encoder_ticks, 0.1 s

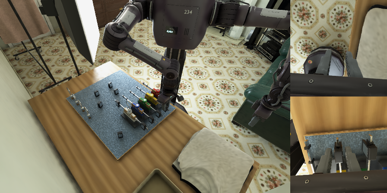R joints 86 8 -116 101 -64 -9 -57, 359 6 835, 0 0 -100, 85 -53 0, 26. L joints 113 75 -130 99 -72 3 -9, 427 432 926, 0 0 -100, 85 -53 0, 28. Torso joints 772. Base. Camera 958 25 1542, -67 -16 -73, -24 97 0
3032,2144,726,3192,1315,1951,1398,26,3336,2896,574,3178,1229,2085,1947,28,772,0,0,2048

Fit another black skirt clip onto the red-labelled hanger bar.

3045,2156,739,3210,1306,1962,1402,29,3336,2897,574,3179,1228,2084,1948,28,772,0,0,2048
